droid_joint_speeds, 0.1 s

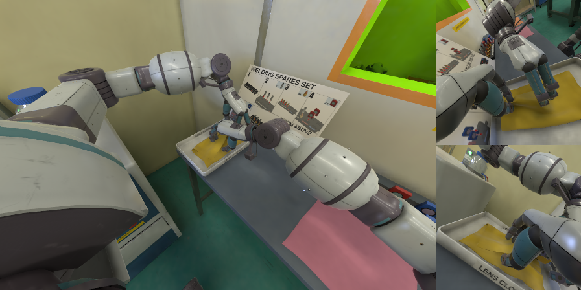R joints 100 7 -83 99 80 -37 -15, 529 394 40, -5 41 -91, -12 90 41, 42, tips 21 27 153, 30 89 154, 6 89 154. L joints 94 76 -60 102 114 -76 -56, 626 416 70, -8 5 -100, -20 98 6, 21, tips 20 -42 154, 29 -59 148, 6 -108 154. Torso joints 334. Base. Head 48 45. Camera 219 60 486, 47 53 -71, 74 -67 0

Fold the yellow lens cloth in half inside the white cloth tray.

[0.00, 0.00, 0.00, 0.00, 0.00, 0.00, 0.00, 0.65, 0.000, 0.000, 0.000, 0.000, 0.000, 0.000, 0.000, 0.000, 0.000, 0.03, 0.01, 0.03, 0.02, 0.01, -0.04, 0.04, 0.95, 0.000, 0.000, 0.000, 0.000, 0.000, 0.000, 0.000, 0.000, 0.000, 0.000, 0.000, 0.000, 0.00, 0.00, 0.00]
